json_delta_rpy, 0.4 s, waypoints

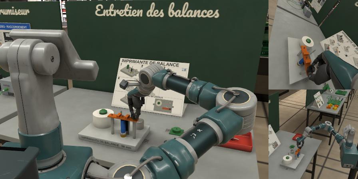R 582 -119 145, 1 1 -100, 84 54 1, 13, tips 15 27 124, 15 67 125, 6 44 72, -10 40 64, -21 39 58. Base. Camera -319 -221 572, 94 11 -33, 11 -99 0

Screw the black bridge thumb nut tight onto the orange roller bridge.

{"arm": {"position": {"x": -0.2, "y": 0.6, "z": -1.2}, "rotation": {"roll": -0.1, "pitch": 0.7, "yaw": -34.3}, "grip": 0.00, "thumb": {"thumb_x": 1.2, "thumb_y": 14.2, "thumb_z": -3.6}, "index": {"index_x": 2.2, "index_y": -13.9, "index_z": -3.8}, "middle": {"middle_x": 0.0, "middle_y": 0.0, "middle_z": -3.9}, "ring": {"ring_x": 0.1, "ring_y": -0.1, "ring_z": -4.4}, "little": {"little_x": 0.7, "little_y": 0.6, "little_z": -3.9}}, "base": {"forward": -0.1, "left": 0.0, "turn_left": 0.0}}
